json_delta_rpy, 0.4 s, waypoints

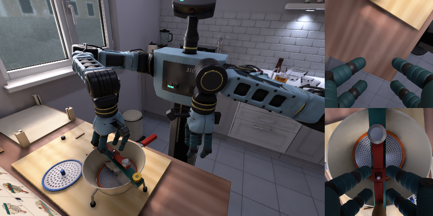R 490 -87 1054, 0 0 -100, 96 -28 0, 18, tips 19 -17 130, 19 17 131, -19 17 130, -19 -17 130. L 402 154 1094, -1 0 -100, -90 -44 0, 34, tips 19 25 131, 19 -25 131, -19 -25 131, -19 25 131. Base. Camera 751 203 1422, -78 -36 -51, -44 90 4

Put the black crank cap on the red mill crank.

{"right": {"position": {"x": -16.3, "y": -81.6, "z": 48.3}, "rotation": {"roll": -0.4, "pitch": 0.2, "yaw": -16.1}, "grip": 0.25, "thumb": {"thumb_x": 0.0, "thumb_y": -5.0, "thumb_z": 2.0}, "index": {"index_x": 0.0, "index_y": 5.3, "index_z": 0.4}, "middle": {"middle_x": 0.0, "middle_y": 5.0, "middle_z": 0.3}, "ring": {"ring_x": 0.0, "ring_y": -4.5, "ring_z": 0.4}}, "left": {"position": {"x": -0.3, "y": 0.2, "z": 0.1}, "rotation": {"roll": 0.1, "pitch": 0.0, "yaw": 0.0}, "grip": 0.31, "thumb": {"thumb_x": 0.6, "thumb_y": 0.3, "thumb_z": 0.7}, "index": {"index_x": 0.0, "index_y": 0.0, "index_z": -0.1}, "middle": {"middle_x": 0.0, "middle_y": -0.4, "middle_z": -0.2}, "ring": {"ring_x": 0.0, "ring_y": 0.4, "ring_z": 0.1}}}
